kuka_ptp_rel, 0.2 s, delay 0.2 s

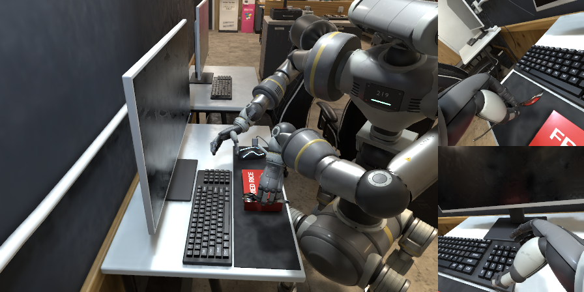R joints -55 42 37 130 -9 -7 128, 386 -401 826, 58 53 -61, 68 -73 1, 70, tips 12 -2 104, 18 81 106, 3 80 105, -10 81 102, -23 80 90. L joints 91 -8 -101 101 -142 112 -42, 474 -157 815, 5 -9 -99, -88 -48 0, 0, tips 12 -33 104, 17 -43 105, 4 -43 105, -11 -38 103, -23 -40 92. Torso joints 172. Camera 990 207 1380, -58 -62 -52, -73 68 1

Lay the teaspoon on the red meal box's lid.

R: PTP_REL {A1 -0.06, A2 -0.05, A3 0.13, A4 0.09, A5 0.02, A6 0.03, A7 0.02}
R: GRIP(69.8)
L: PTP_REL {A1 -3.34, A2 -2.09, A3 0.44, A4 0.43, A5 -4.85, A6 -0.45, A7 -6.89}
